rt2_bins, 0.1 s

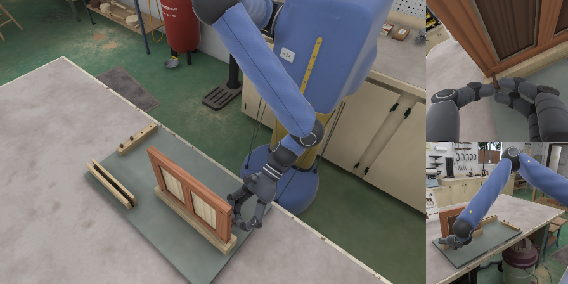R 807 169 78, 82 -8 -57, -35 -86 -37, 1, tips 0 -15 159, 15 11 161, -15 6 159. Base. Camera 1107 356 890, -48 -42 -77, -63 77 -3

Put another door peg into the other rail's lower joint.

0 130 128 126 128 129 127 254 128 128 128 128 128 128 128 128 128 128 128 128
